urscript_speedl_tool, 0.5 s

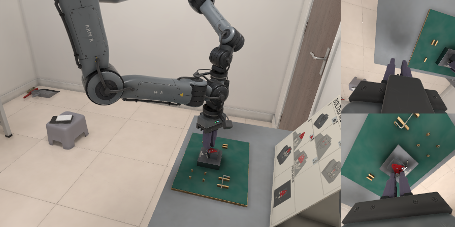R 156 558 777, 0 100 0, -82 0 -58, 13. L 203 507 986, 0 100 0, -22 0 -98, 20. Base. Camera 629, 2 49 87, 100 -3 0

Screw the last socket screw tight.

speedl(in_tool([-0.001, 0.003, 0.000, -0.01, -0.01, -0.29]), a=5) # right
rq_move(220) # right
speedl(in_tool([0.000, 0.000, 0.000, 0.00, 0.00, 0.00]), a=5) # left
rq_move(202) # left
set_base([0.000, 0.000, 0.000])
